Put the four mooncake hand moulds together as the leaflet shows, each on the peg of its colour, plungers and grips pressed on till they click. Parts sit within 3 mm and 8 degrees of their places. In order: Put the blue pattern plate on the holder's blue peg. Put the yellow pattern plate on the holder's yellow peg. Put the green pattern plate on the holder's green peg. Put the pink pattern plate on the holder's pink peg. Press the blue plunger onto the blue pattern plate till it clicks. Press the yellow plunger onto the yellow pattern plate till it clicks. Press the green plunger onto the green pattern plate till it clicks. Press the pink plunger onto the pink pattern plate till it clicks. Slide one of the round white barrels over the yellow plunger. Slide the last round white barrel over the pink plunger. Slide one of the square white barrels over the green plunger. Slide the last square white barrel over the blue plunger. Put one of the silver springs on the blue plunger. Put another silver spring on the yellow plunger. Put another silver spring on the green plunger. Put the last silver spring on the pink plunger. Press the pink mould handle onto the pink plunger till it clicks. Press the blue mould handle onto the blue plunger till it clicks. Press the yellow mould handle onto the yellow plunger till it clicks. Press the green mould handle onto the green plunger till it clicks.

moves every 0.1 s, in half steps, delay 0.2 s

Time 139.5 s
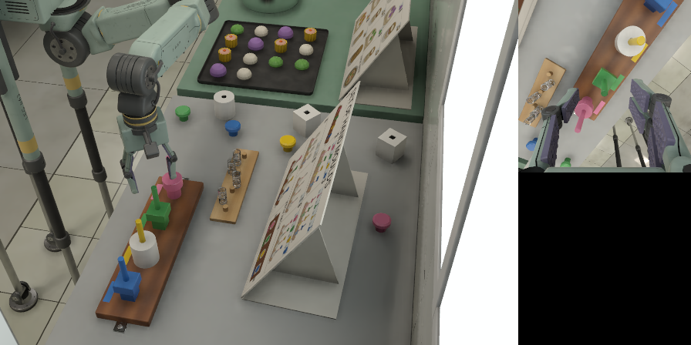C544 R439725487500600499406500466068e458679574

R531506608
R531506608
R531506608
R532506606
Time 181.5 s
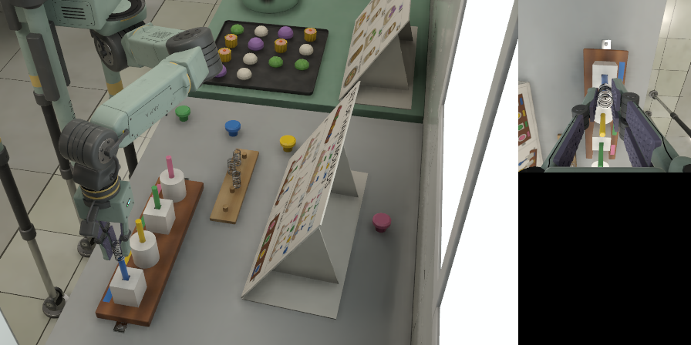C544 R427727440500600500402500518018e461680523

R500546500
R500544500
R500534500
R500526500
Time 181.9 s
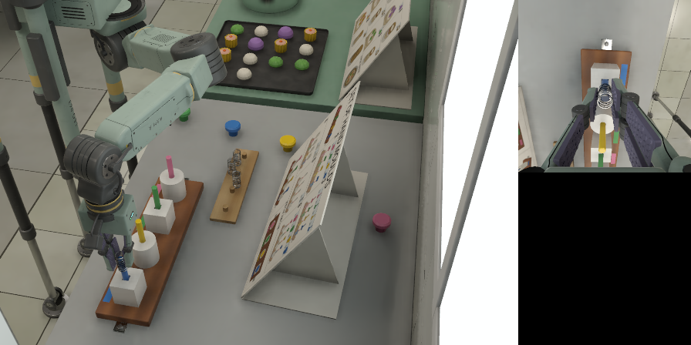C544 R427736440500600500402500517018e463684523

R500514500
R500510500
hold
hold
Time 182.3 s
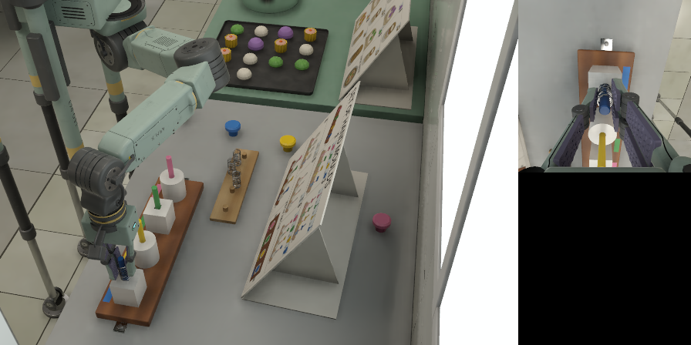C544 R427742440500600500402500518018e464686522

R500482500
R500460500
R500436500
R500426500
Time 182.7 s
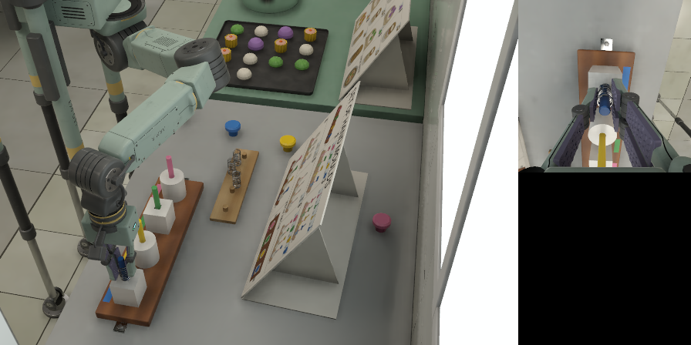C544 R427741440500600500402500517018e464686522

R500436500
R500454500
R499478502
hold
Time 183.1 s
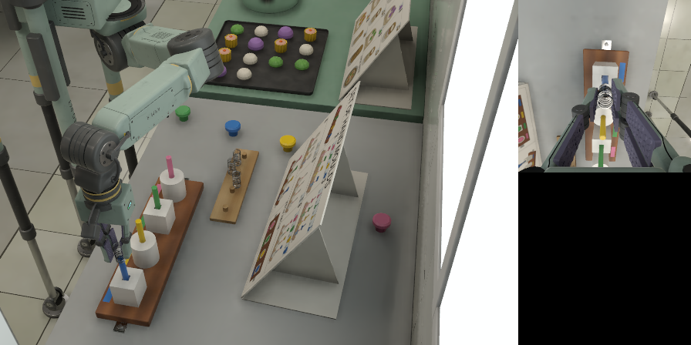C544 R427727440500600500402500518018e461680523

hold
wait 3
R501502498
hold
hold
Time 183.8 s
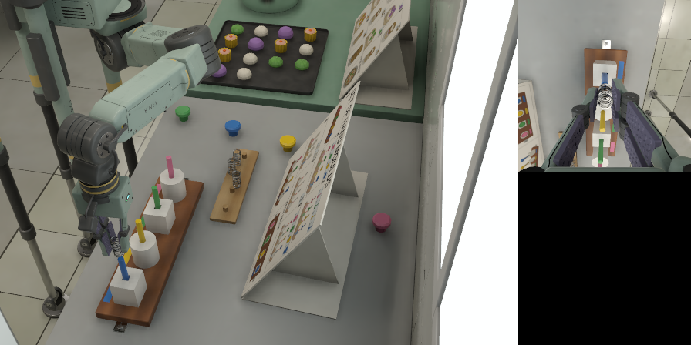C544 R427724440500600500402500518018e460679523

hold
R500508500
R500518500
R500524500
R500526500
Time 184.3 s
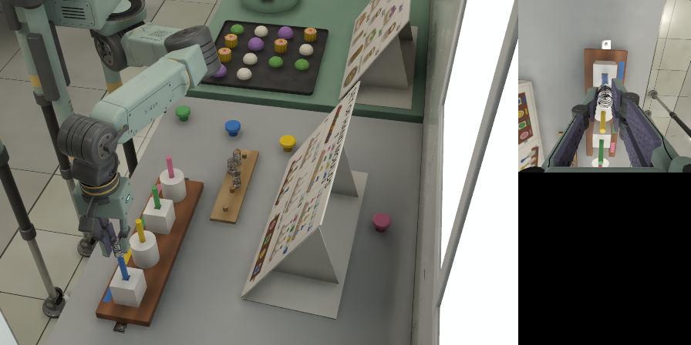C544 R427725440500600500402500518018e460679523

R500534500
R500542500
R500546500
R500544500
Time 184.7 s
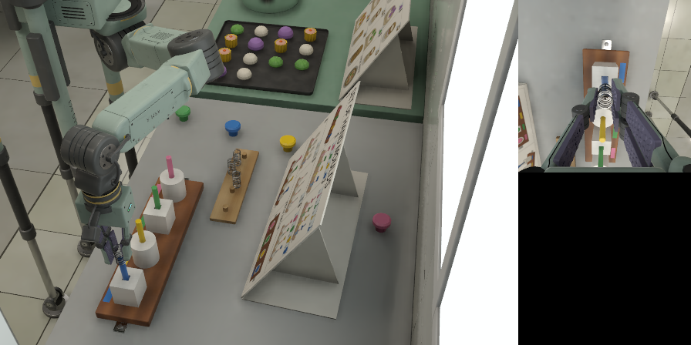C544 R427731440500600500402500517018e462682523

R500536500
R502526501
R500514500
R500508500
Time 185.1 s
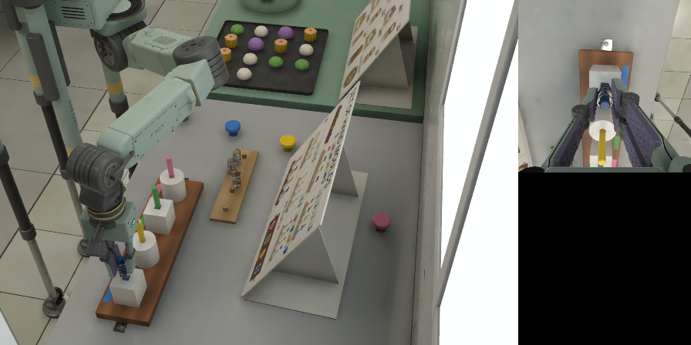C544 R427740440500600500402500518018e464686522

R500504500
hold
hold
R500484500
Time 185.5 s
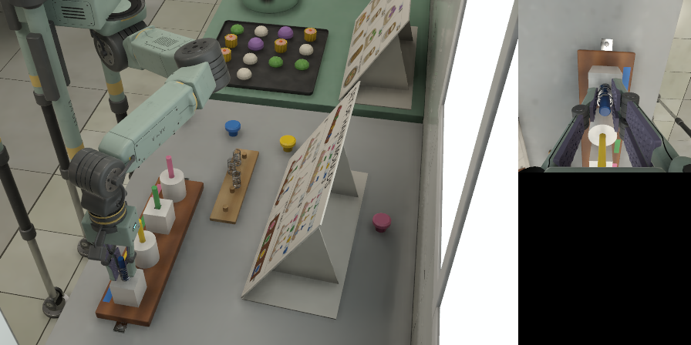C544 R427742440500600500402500518018e464686522

R500460500
R500436500
R500426500
R498438499
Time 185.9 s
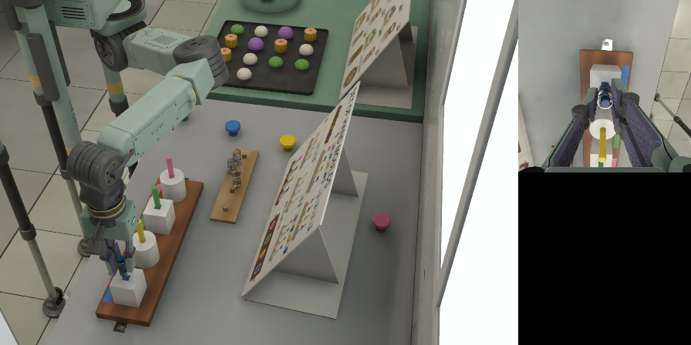C544 R427736440500600500402500518018e464685523

R498454499
R500476500
hold
hold
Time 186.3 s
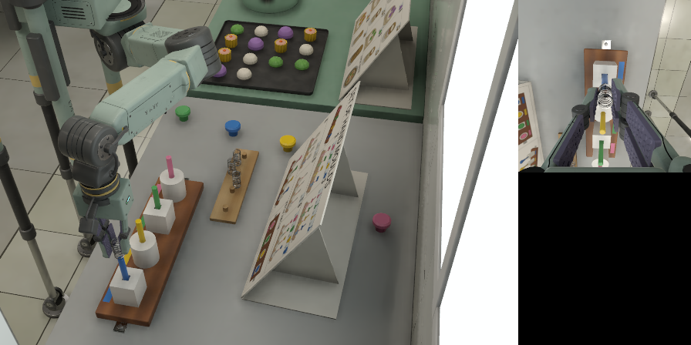C544 R427724440500600500402500518018e460679523

hold
R500510500
R500520500
R500524500
R500526500
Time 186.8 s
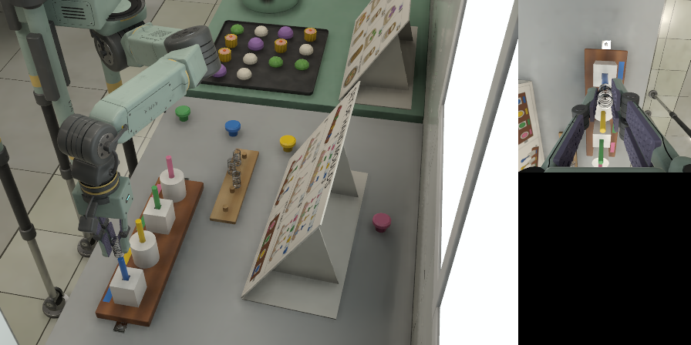C544 R427724440500600500402500518018e460679523

R502534501
R502544501
R500546500
R498544499
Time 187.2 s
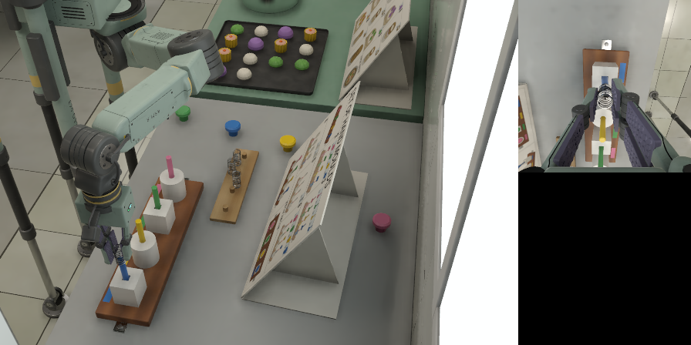C544 R427730440500600500402500517018e462682523

R498536499
R500524500
R502514501
R502508501
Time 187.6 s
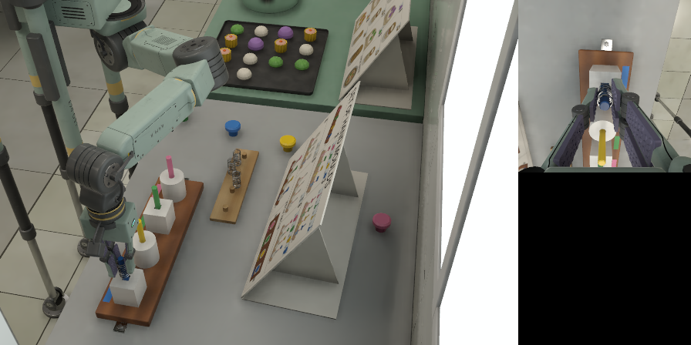C544 R427740440500600500402500518018e464686522

R500504500
hold
hold
R500482500
R500460500
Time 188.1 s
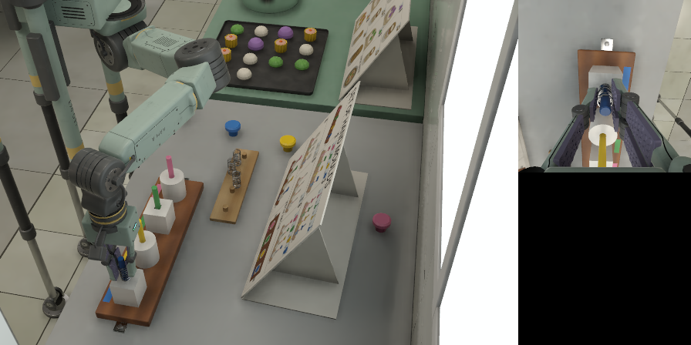C544 R427742440500600500402500518018e464686522

R500438500
R500426500
R498436499
R498454499
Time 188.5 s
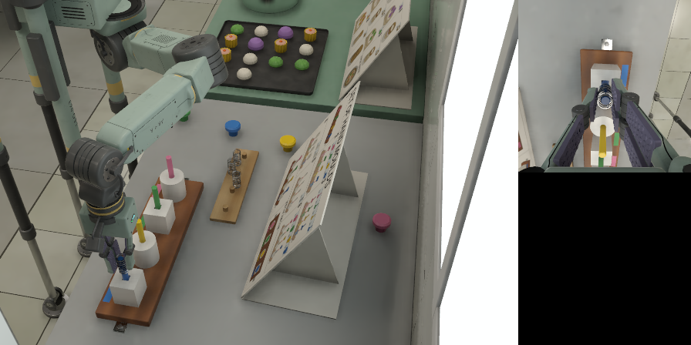C544 R427734440500600500402500517018e463683523

R500476500
hold
hold
hold
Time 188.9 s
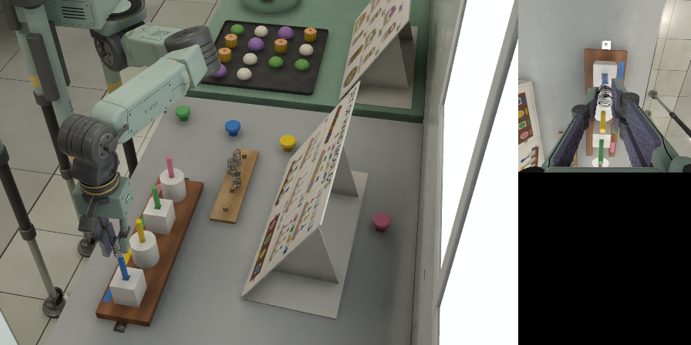C544 R427724440500600500402500517018e460679523

R500510500
R500520500
R500526500
R500526500
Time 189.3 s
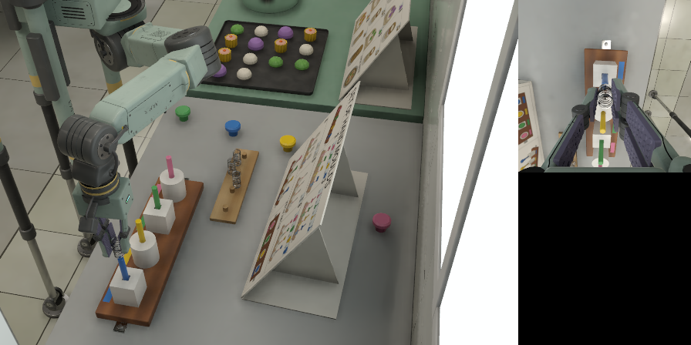C544 R427726440500600500402500518018e461680523

R500534500
R502542501
R500548500
R500544500
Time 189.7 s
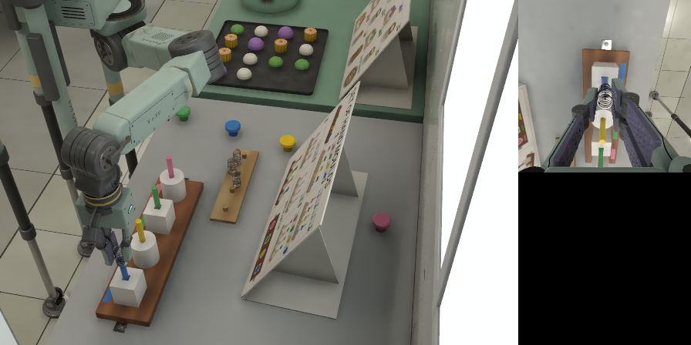C544 R427733440500600500402500517018e463683523

R500536500
R500524500
R500514500
R500510500
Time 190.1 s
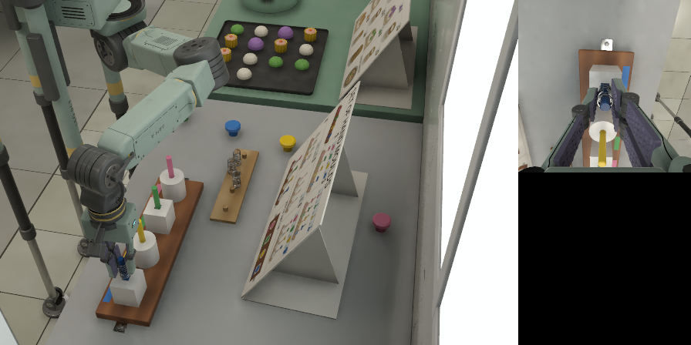C544 R427740440500600500402500518018e464686522

hold
hold
R500502500500500500516
hold
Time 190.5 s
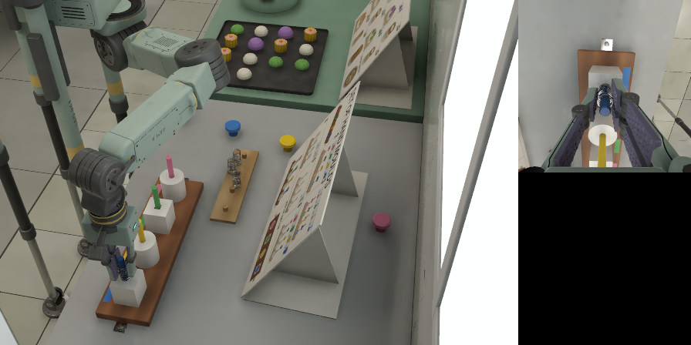C544 R427742440500600500402500517018e464687522

hold
hold
hold
hold
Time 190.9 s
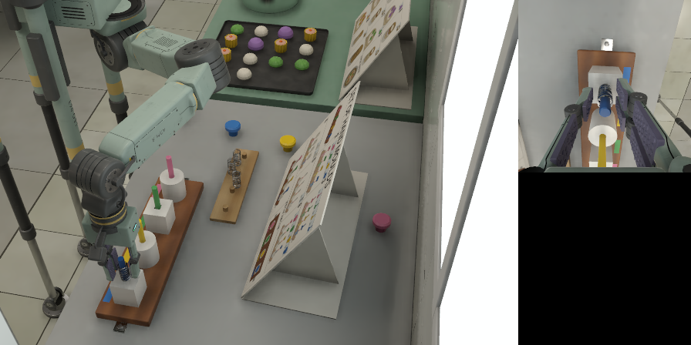C544 R427742440500600500402500517034e464687522

R500494500
R500472500
R500446500
R503420507
R510406518
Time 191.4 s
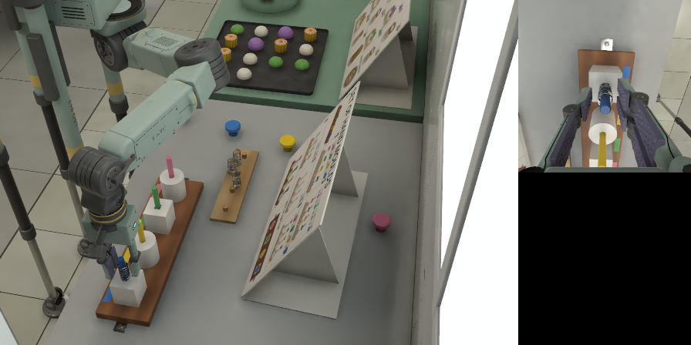C544 R427740440500600500402500517034e464686522

R530422544
R546454570
R559486585
R560508590
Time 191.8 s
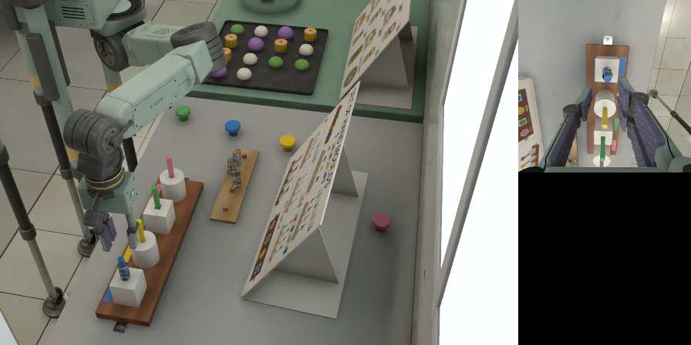C544 R430722445500600499402500518034e464677527

R560522590
R558528589
R558532589
R558530589
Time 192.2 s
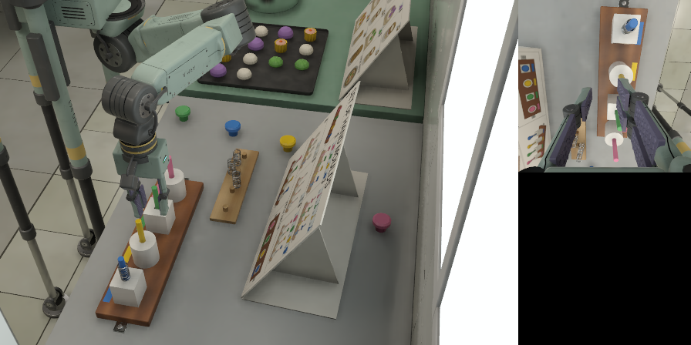C544 R442722464501600499402501518034e479675545

R558530589e544522592
R559532592
R559532592
R558530589
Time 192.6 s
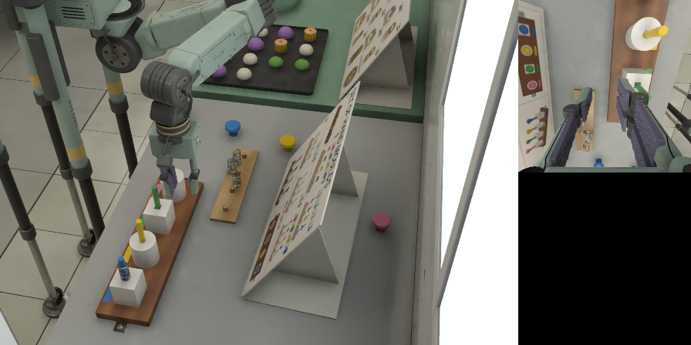C544 R455728482501600499402501517034e490678566

R558530589
R558530586
R557530584
R549528574
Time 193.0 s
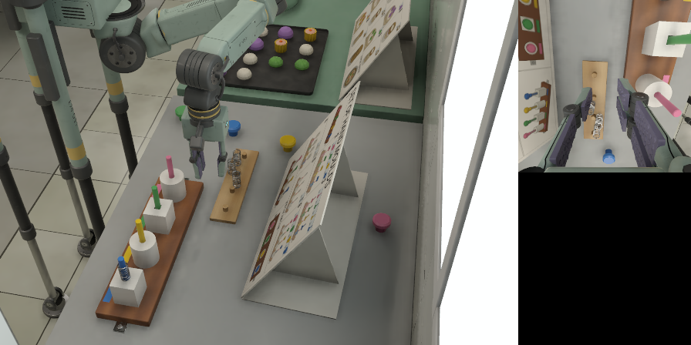C544 R467735502500600499402501518034e496683588

R533528550
R514526523
R505518508
hold
